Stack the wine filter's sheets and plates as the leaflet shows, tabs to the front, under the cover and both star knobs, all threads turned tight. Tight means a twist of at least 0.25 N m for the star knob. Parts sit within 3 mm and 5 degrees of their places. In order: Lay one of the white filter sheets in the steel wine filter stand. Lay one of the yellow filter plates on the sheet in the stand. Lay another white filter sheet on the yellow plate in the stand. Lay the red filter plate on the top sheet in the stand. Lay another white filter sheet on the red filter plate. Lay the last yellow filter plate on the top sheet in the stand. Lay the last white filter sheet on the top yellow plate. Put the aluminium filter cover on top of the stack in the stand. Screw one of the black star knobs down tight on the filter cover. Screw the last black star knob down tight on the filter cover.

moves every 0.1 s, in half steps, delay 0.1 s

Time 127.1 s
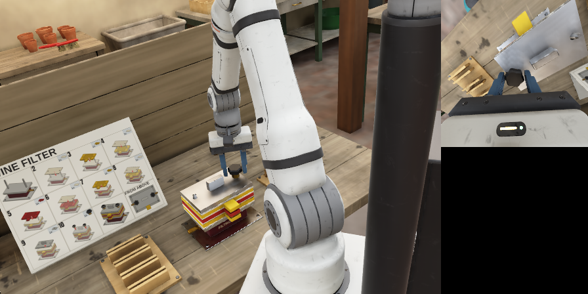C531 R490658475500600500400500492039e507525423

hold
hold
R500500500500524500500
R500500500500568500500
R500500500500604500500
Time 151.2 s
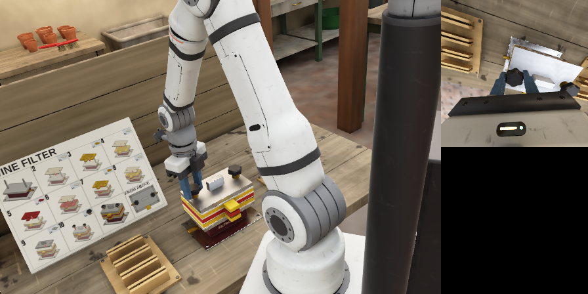C531 R461657456500600500561500579037e495523414

R499500498502614499500
R499500498501616497500
R499500498501618497500
R499500498501618497500
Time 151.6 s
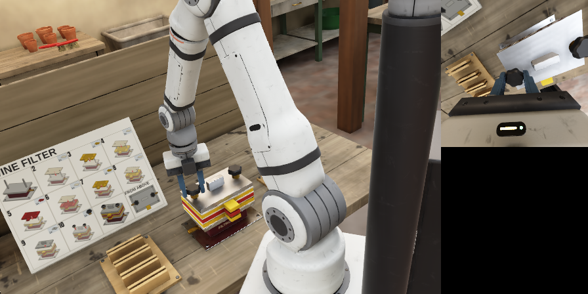C531 R461657456499600500599501513037e495523414

R499500498499616498500
R499500498499616498500
R499500498499616498500
R499500498499618498500
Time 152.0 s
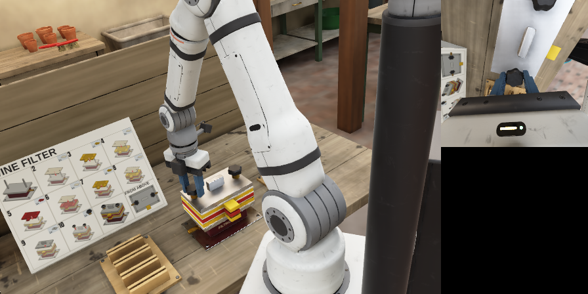C531 R461657456499600500578501437037e495523414

R499500498499618498500
R499500498499616498500
R499500498499616498500
R499500498499616498500
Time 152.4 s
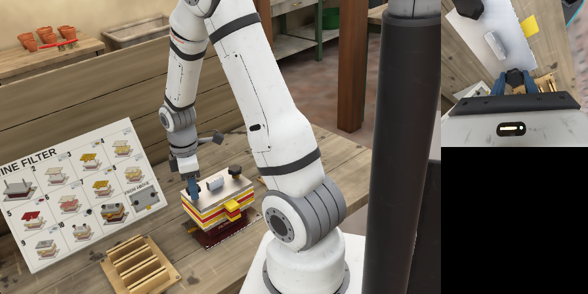C531 R461657456499600501509501400037e495523413

R499500498499618498500
R499500498497594499500
R499500498497550499500
hold
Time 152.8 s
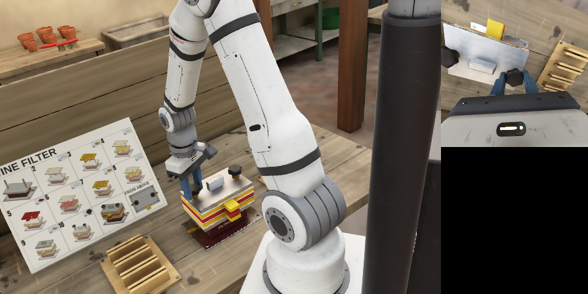C531 R461657456499600501442500418037e495523413

R499500498497502499500
hold
hold
R499500498497500499510
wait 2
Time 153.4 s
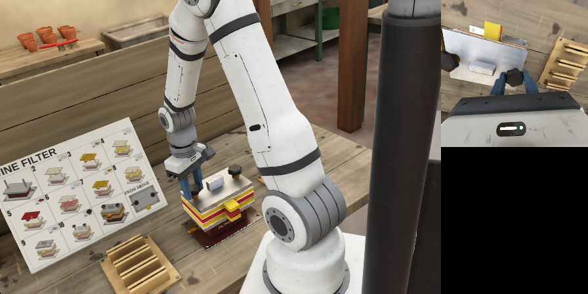C531 R461657456500600501440501420037e495523413

hold
R500500500500492500500
R501500502500454500500
R501500502500412500500
